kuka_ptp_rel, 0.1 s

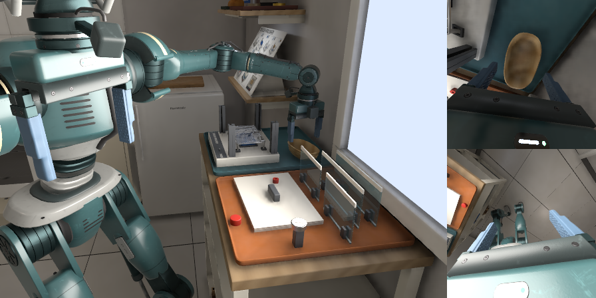R joints 140 52 -110 114 -55 97 -121, 356 -217 342, 0 0 -100, 0 -100 0, 110. L joints 78 83 -87 74 91 -81 -48, 397 599 82, 0 0 -100, 63 78 0, 96. Torso joints 395. Base. Camera 683 -456 501, -46 79 -40, 87 49 -2

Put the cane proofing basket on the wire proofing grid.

L: PTP_REL {A1 -1.03, A2 -0.36, A3 -0.36, A4 -0.46, A5 0.27, A6 1.37, A7 -0.14}
